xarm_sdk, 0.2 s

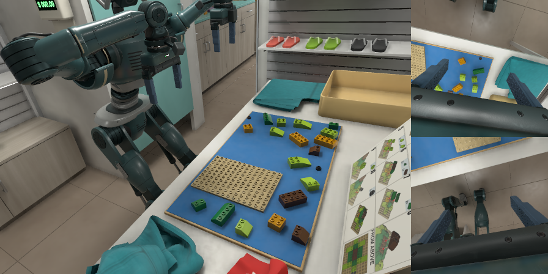R 364 -199 254, 0 0 -100, 0 -100 0, 110. L 398 120 314, 0 0 -100, 0 100 0, 110. Base. Camera 855 -754 543, -47 70 -53, 86 51 -9
right.set_servo_cartesian([364.3, -198.9, 254.2, 179.9, 0.0, 0.0])
right.set_gripper_position(850)
left.set_servo_cartesian([398.2, 120.4, 313.7, -179.9, 0.1, -179.9])
left.set_gripper_position(850)
base.move(0.0, 0.0, 0.0)

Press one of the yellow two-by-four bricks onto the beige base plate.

right.set_servo_cartesian([365.4, -199.9, 253.5, 180.0, 0.0, 0.0])
left.set_servo_cartesian([399.3, 119.3, 313.3, -180.0, 0.0, -179.9])
base.move(13.1, -12.7, 0.0)
